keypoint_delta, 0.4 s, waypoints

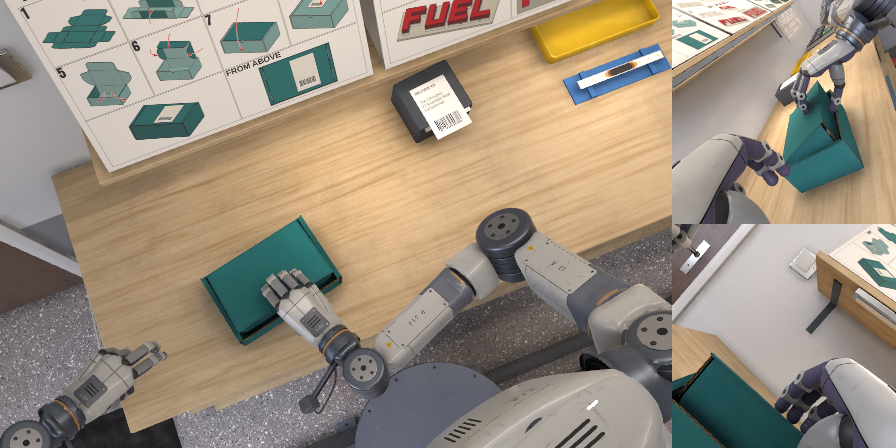R -114 1230 170, -40 79 46, -58 -60 55, 42, tips 16 18 125, 21 76 126, 4 74 126, -13 69 122, -27 71 110. L -339 1180 38, 23 94 26, -63 34 -70, 70, tips 15 -4 125, 23 -90 125, 6 -89 125, -10 -40 66, -22 -39 59. Base. Camera 1332, -1 97 24, 100 1 0

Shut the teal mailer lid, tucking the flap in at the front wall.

R513501500510516476485491505t499489499i499512499m500512499r500517499l500514500 L500500500498501497504498504t500500500i500500500m500501500r500500500l500500500 B500500500
